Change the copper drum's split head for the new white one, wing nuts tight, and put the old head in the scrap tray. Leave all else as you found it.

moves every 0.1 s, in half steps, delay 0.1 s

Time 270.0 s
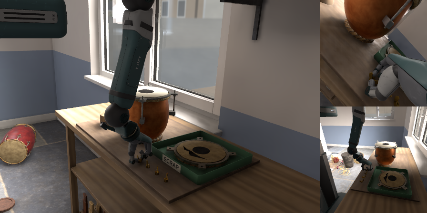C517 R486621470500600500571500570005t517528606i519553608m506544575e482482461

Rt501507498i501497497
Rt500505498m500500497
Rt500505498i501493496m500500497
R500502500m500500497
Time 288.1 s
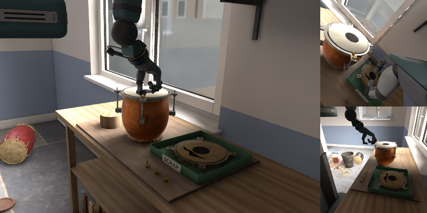C517 R492560470500600501574500567013t518527606i518567608m507543574e475419453

R508594442498514499500
R505608470
R504612489500502500500
R501612496
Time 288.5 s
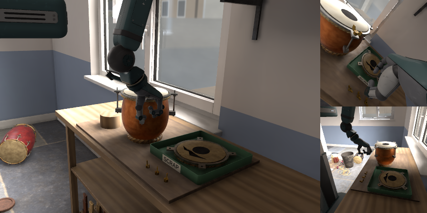C517 R493580460500600500580500560013t518527606i518567608m507543574e488438452

R501612498
R501602498500500500500
R501566498
hold
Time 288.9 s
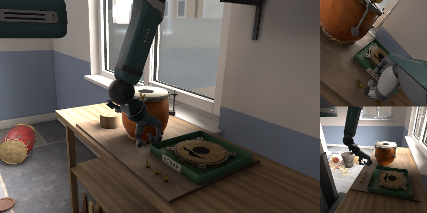C517 R493603460500600500580500560013t518527606i518567608m507543574e491465454

hold
hold
R500500500
hold
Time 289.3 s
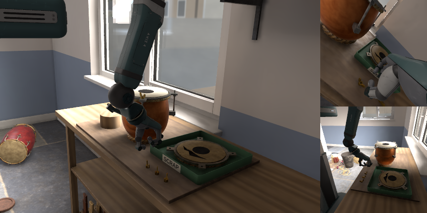C517 R493603460500600500580500560013t518527606i518567608m507543574e491466454

R500520500
R498554501
R498576501
R500572500
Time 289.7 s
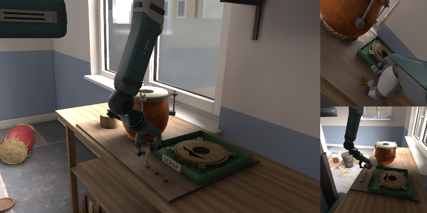C517 R493611460500600500580500560013t518527606i518567608m507543574e491471454

R500552500
R498532499
R498516499
R500506500
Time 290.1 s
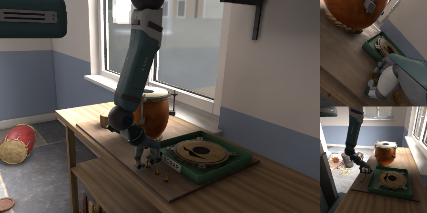C517 R493621460500600500580500560013t518527606i518567608m507543574e489482453

R500502500
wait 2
R500500500
hold
Rt500505500i500495500
hold
Ri500495500
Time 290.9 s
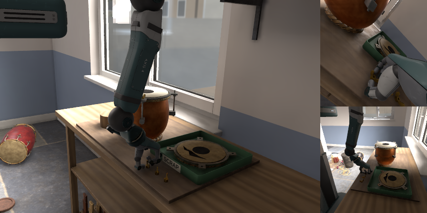C517 R493621460500600500580500560012t518528606i518566608m507543574e489483453

Ri500495500
Rt500501500i501495500
Rt500497500i501495500
Rt500496500i501495500
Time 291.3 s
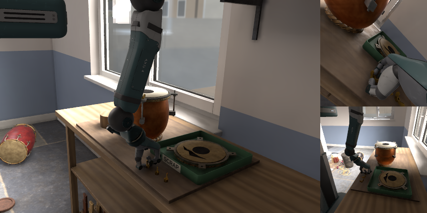C517 R493621460500600500580500560004t518532606i518560608m507543574e489483453

Rt500500499i500499499
Rt500505499i500498498m500500498
Rt501508498i501497497m500500497
Ri501496497m500500497
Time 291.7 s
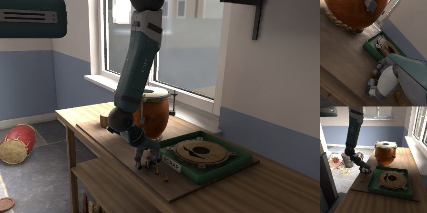C517 R493621460500600500580500560004t517531606i519557607m507543574e489483453

Ri501494497m500500497
Rm500500497
Rm500500497
Rt500504498m500500497
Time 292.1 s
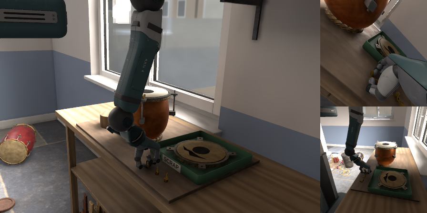C517 R493621460500600500580500560002t518534606i519557608m507544569e489483453

hold
R500498500m500500497
R500494500
R500488500m500500497
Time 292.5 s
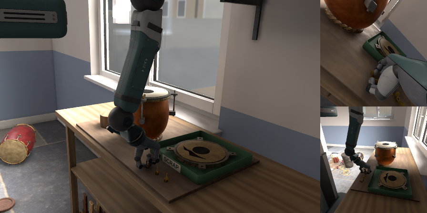C517 R493621460500600500580500560002t518534606i518557608m507544566e489482453

R500482500
R502454501
R502410501t499504498m500501498
R500378500
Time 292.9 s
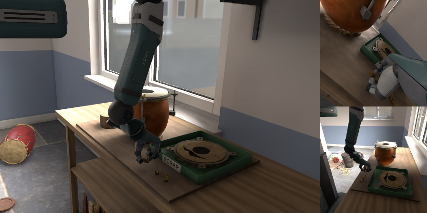C517 R493610460500600500580500560002t518534606i518557608m507544564e491472454

R498370499
R500368500
R500366500
R498370506500498500500
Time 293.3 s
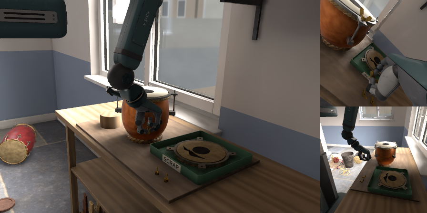C517 R493586460500600500580500560002t518534606i518557608m507545562e490452453

R497372518500494500500
R492392546500488500500
R485422577499480502500
R475458601499474502500
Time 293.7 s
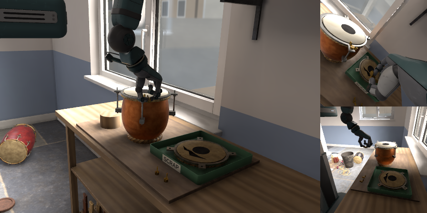C517 R491560469500600500575500567002t518534606i518557608m507545562e477420451

R468486611500470500500
R460500615500470500500
R451504612500472500500
R442506608502472501500
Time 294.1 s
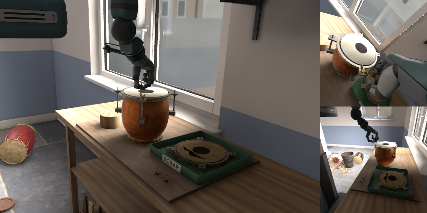C517 R484559492500600499559500581002t518534606i518557608m507545562e466418460

R435506603502474501500
R430506600502474501500
R424504598500474500500
R419504592500474500500
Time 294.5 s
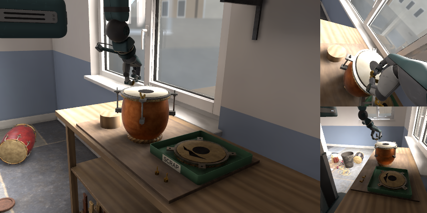C517 R472560510500600500544500590002t518534606i518557608m507545562e457420467

R415504587502476501500
R429504566502482501500
R461502532
R488500507500498500500
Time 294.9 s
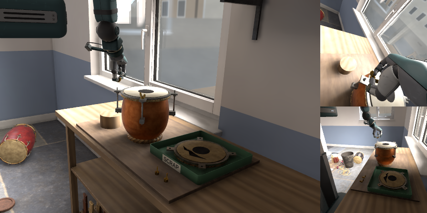C517 R457561526500600500530500595002t518534606i518557608m507545562e445423474

R498498499
hold
R499508502500500500500
R500522500
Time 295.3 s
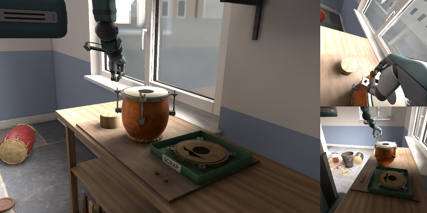C517 R457561526500600500530500596002t518534606i518557608m507545562e445424475

R500526500
R501524498
R500516500
R500514500
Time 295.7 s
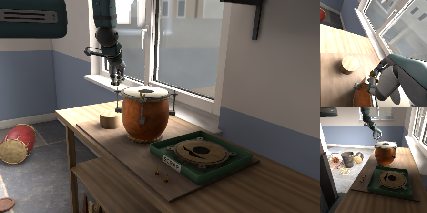C517 R457566526500600500530500596002t518534606i518557608m507545562e446427476

R500510500
hold
hold
R502502501
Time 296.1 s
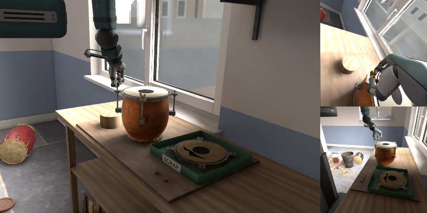C517 R457567526500600500530500596002t518534606i518557608m507545562e446429477

R504502501
R502502501
R499500502
R496498499
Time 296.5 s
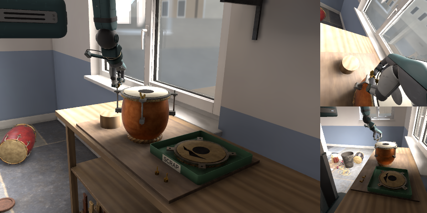C517 R457567527500600500530500596002t517534606i518557608m507545562e446429477

hold
R497500497
R499500496
hold
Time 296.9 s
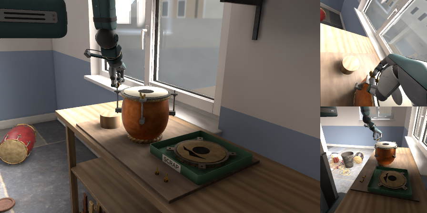C517 R457567527500600500530500596002t517534606i518558608m507545562e446429477

R502500494
R504500495
R503500497
R502500499
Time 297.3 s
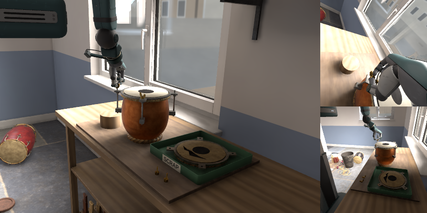C517 R457567526500600500530500596002t517534606i518557608m507545562e446429477

R502500501
R500500500
R498500499
R498502499
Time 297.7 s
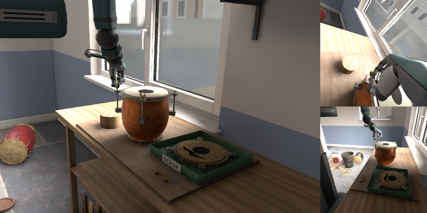C517 R457567526500600500530500596002t517534606i518557608m507545562e446429477

hold
hold
hold
R501506498
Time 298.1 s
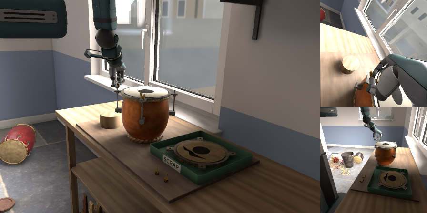C517 R457567527500600500530500596002t517534606i518557608m507545562e446429477

R501510498
hold
R499504498t500505497i502492496
hold
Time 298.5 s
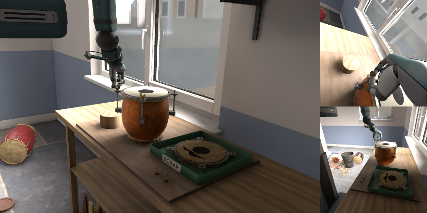C517 R457568527500600500530500596002t517534606i518558608m507545562e446430477

hold
Rt500502499i500496498
Rt499500500i499500500
Rt500498500i499502500
Rt500495501i499504500
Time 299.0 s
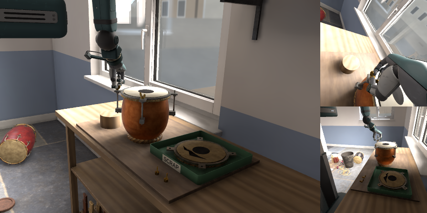C517 R457568527500600500530500596002t517534606i519558608m507545562e446430477

Rt500492500i499509499m500499503
Rt500495500i499509499m500499507
Ri499505499m500499509
Ri500501500
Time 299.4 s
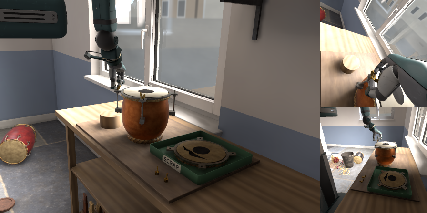C517 R457569526500600500530500596013t517527606i517567608m507543567e446430478

Rm500500505
hold
hold
Rm499500501
R500496500
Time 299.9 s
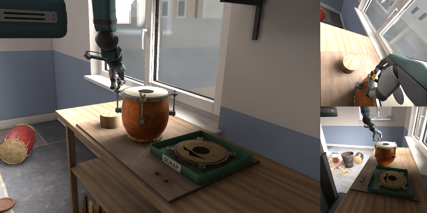C517 R457569526500600500530500596013t517527606i517567608m506543573e446430478

R500488500m500500501
R500472500
R501458498
R522458482500506500500
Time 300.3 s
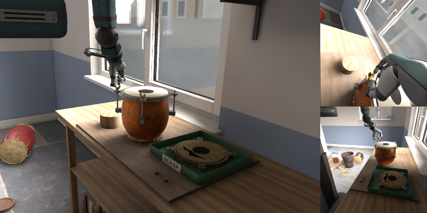C517 R457565526500600500530500596013t517527606i517567608m506543574e446428476

R561476450500516500500
R588492425500526500500
R597496410500528500500
R590494404500528500500
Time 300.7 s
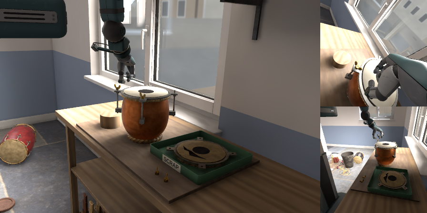C517 R470560515500600500542500591013t517527606i517567608m506543574e452422471

R586494399500530500500
R579496393500530500500
R575496387500530500500
R567496385498530499500
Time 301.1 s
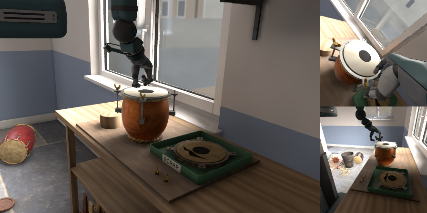C517 R488559491500600501563500578013t517527606i517567608m506543574e468419459

R560496380498532499500
R551496375500534500500
R541500373500534500500
R533520380500534500500
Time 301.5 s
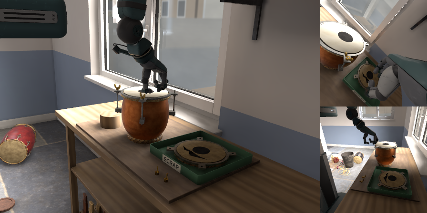C517 R497558470499600501578500563013t517527606i517567608m506543574e476417450

R522552396502532501500
R513582423504528501500
R508602454505520504500
R505612478505516504500
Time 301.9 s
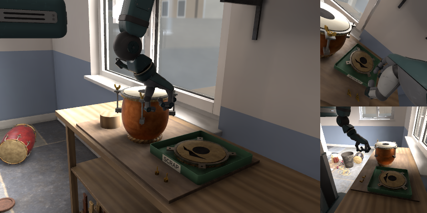C517 R501570451499600503589500545013t517527606i517567608m506543574e490428441

R500616492506512502500
R501616496506510502500
R501614498508510502500
R499588498506508502500
